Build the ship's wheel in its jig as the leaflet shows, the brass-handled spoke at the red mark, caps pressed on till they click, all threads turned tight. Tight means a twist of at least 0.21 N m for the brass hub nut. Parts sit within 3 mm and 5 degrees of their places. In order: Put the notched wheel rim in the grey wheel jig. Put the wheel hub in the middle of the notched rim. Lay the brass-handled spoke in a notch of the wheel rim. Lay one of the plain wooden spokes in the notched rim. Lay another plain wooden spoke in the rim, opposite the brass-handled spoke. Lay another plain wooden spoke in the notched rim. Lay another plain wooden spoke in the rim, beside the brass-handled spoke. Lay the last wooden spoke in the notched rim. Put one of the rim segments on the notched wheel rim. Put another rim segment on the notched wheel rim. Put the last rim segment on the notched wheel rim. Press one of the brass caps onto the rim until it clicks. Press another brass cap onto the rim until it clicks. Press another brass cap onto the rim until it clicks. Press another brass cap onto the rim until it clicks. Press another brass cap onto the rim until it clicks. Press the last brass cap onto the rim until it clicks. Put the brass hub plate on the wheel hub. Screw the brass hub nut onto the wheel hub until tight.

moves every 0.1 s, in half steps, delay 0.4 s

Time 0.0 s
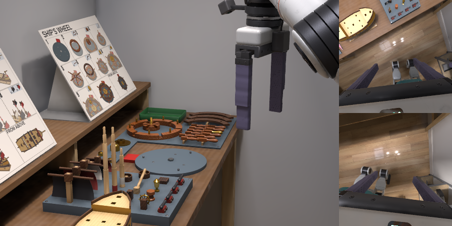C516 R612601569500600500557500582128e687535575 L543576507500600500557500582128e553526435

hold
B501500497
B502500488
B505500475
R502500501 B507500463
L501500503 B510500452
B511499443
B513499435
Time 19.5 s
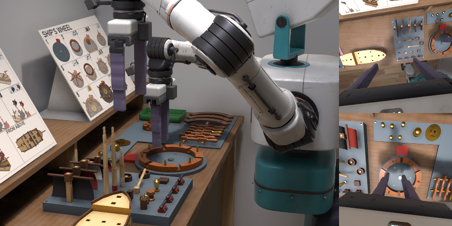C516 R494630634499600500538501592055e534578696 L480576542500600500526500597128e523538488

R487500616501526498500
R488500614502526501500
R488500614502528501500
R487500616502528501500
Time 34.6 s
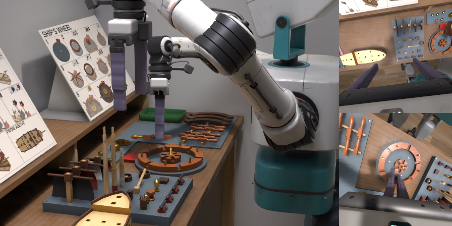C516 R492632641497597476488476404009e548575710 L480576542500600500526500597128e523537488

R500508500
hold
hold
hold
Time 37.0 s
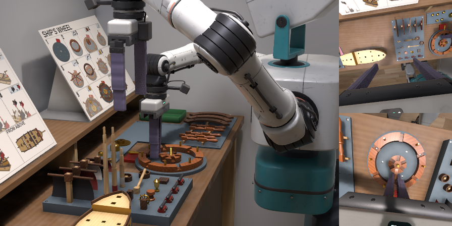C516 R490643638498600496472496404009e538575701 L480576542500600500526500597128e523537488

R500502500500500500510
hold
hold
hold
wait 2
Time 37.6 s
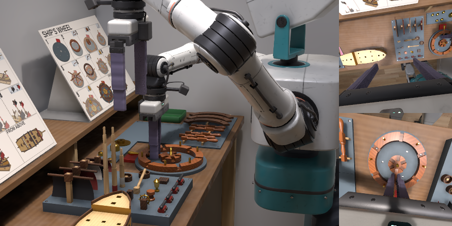C516 R490643638500600500472500404009e536574698 L480576542500600500526500597128e523537488

R500490500
R500474500
R501458503
R503448506
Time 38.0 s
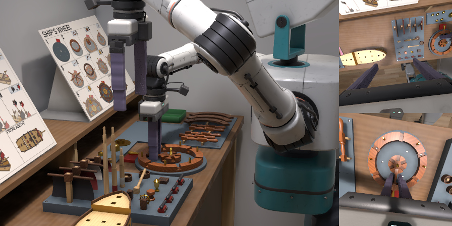C516 R490643638500600500472500404019e536574698 L480576542500600500526500597128e523537488

R517450523
R538462548
R555478571500500500497
R563490585e580502567
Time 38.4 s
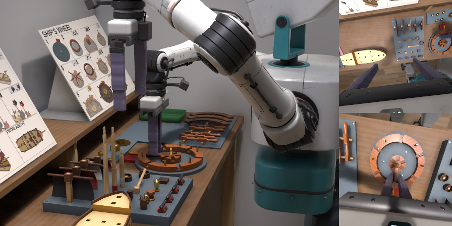C516 R490637639499600500472500404019e537571698 L480576542500600500526500597128e523537488

R567498589499498497500e590506565
R568502588
R562504582
R554510573
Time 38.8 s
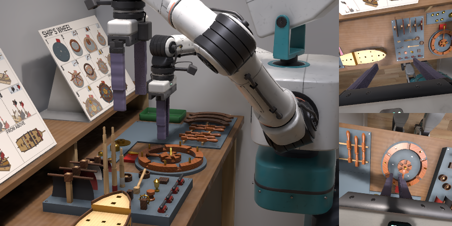C516 R497630648499600500472500404019e545570706 L480576542500600500526500597128e523537488

R541516554
R526520532
R512518516
R503514506
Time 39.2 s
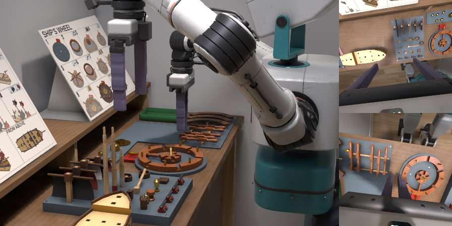C516 R513630669499600499472499404016e570574721 L480576542500600500526500597128e523537488

R500510500
R500506500
hold
hold
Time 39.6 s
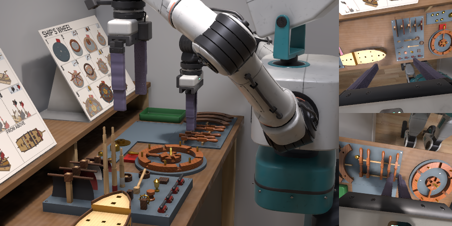C516 R518634675500600500472499404016e575576723 L480576542500600500526500597128e523537488

hold
R500508500
R501518498502498501500
R503526499
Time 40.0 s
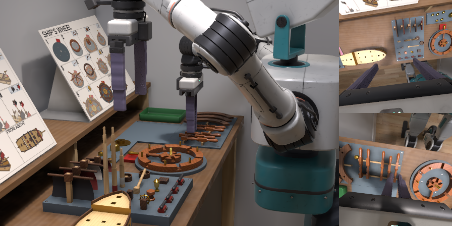C516 R518635675500600500472500404016e575577723 L480576542500600500526500597128e523537488

R500526500
R500524500
R500520500
R502514501
R499506502
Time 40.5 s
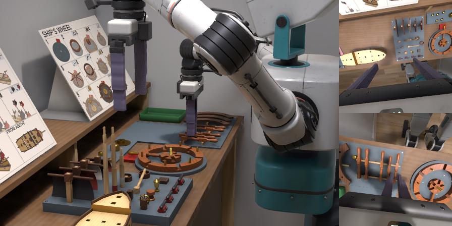C516 R518639675500600501473500404016e575578723 L480576542500600500526500597128e523537488

hold
R500500500
R500500500500500500484
hold
